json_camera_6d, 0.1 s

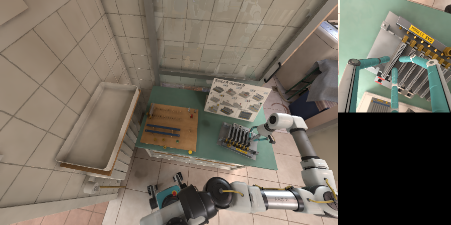R 603 195 934, 2 52 85, -91 -35 24, 27, tips 0 -20 199, 17 10 199, -17 10 199. Base. Camera 992, -1 -50 -86
{"arm": {"position": [0.603, 0.195, 0.934], "rotation": [-0.420, 0.778, -0.467, -0.907, -0.346, 0.239], "gripper": 0.027, "thumb": [0.000, -0.020, 0.199], "index": [0.017, 0.010, 0.199], "middle": [-0.017, 0.010, 0.199]}, "base": [0.000, 0.000, 0.000]}

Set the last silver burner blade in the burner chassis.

{"arm": {"position": [0.578, 0.170, 0.908], "rotation": [-0.412, 0.781, -0.470, -0.911, -0.339, 0.235], "gripper": 0.028, "thumb": [0.000, -0.020, 0.199], "index": [0.017, 0.011, 0.199], "middle": [-0.018, 0.010, 0.200]}, "base": [0.000, 0.000, 0.000]}
